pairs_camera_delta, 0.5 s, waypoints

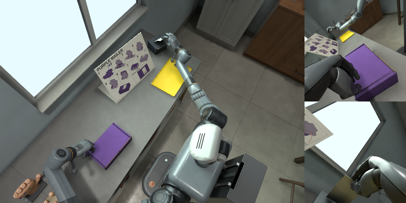R 86 -465 1432, -56 -41 72, -25 -74 -62, 0, tips 17 43 122, 24 56 124, 6 57 124, -13 55 121. L -347 284 1066, 1 48 88, -60 70 -38, 10, tips 17 -34 123, 25 -60 125, 6 -60 124, -14 -61 121. Camera 1232, 6 -44 -90

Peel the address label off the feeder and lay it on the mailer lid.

R: position x=+5 y=-8 z=-26 rotation rx=+0.1 ry=-0.1 rz=+0.0 thumb thumb_x=+1 thumb_y=+4 thumb_z=-1 index index_x=+0 index_y=-4 index_z=-1 middle middle_x=+0 middle_y=-1 middle_z=-1 ring ring_x=+0 ring_y=-1 ring_z=-1 | L: position x=+0 y=+0 z=+0 grip=+1 thumb thumb_x=+0 thumb_y=+0 thumb_z=+1 index index_x=+0 index_y=+0 index_z=+0 middle middle_x=+0 middle_y=+0 middle_z=+0 ring ring_x=+0 ring_y=+0 ring_z=+0
